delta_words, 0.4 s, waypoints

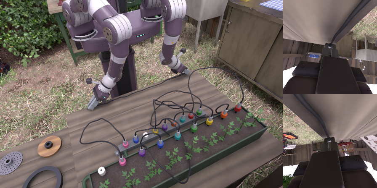R -318 678 607, -66 69 -30, 42 0 -91, 11. L 245 678 867, 65 69 31, -42 0 91, 11. Base. Camera 706, -5 70 71, 100 6 0

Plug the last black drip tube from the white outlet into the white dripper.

R right 28 up 151 away 11 tipaway 11 cw 12 tipright 12 close 11 L left 25 up 150 near 19 tipnear 21 ccw 7 tipleft 1 close 11 B500500500
